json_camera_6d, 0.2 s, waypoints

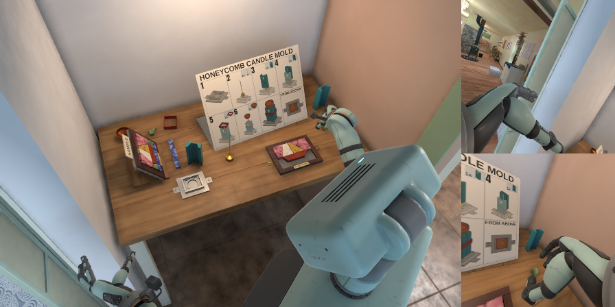R 326 -124 1298, -31 30 90, 48 -77 42, 25, tips 13 14 90, 13 65 91, 5 36 62. L -266 228 771, -21 -57 79, 98 -8 21, 81, tips 13 10 103, 18 -89 104, 3 -89 105. Base. Camera 1077, 0 -61 -79
{"right": {"position": [0.326, -0.124, 1.298], "rotation": [-0.820, -0.565, -0.092, 0.483, -0.769, 0.418], "gripper": 0.025, "thumb": [0.013, 0.014, 0.090], "index": [0.013, 0.065, 0.091], "middle": [0.005, 0.036, 0.062]}, "left": {"position": [-0.266, 0.228, 0.771], "rotation": [0.059, -0.818, -0.572, 0.975, -0.075, 0.208], "gripper": 0.081, "thumb": [0.013, 0.010, 0.103], "index": [0.018, -0.089, 0.104], "middle": [0.003, -0.089, 0.105]}, "base": [0.000, 0.000, 0.000]}

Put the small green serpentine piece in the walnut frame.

{"right": {"position": [0.368, -0.145, 1.338], "rotation": [-0.574, -0.816, 0.071, 0.789, -0.528, 0.314], "gripper": 0.025, "thumb": [0.013, 0.013, 0.090], "index": [0.013, 0.066, 0.091], "middle": [0.005, 0.036, 0.062]}, "left": {"position": [-0.265, 0.228, 0.771], "rotation": [0.059, -0.818, -0.573, 0.975, -0.075, 0.208], "gripper": 0.081, "thumb": [0.013, 0.010, 0.103], "index": [0.018, -0.089, 0.104], "middle": [0.003, -0.089, 0.105]}, "base": [0.000, 0.000, 0.000]}
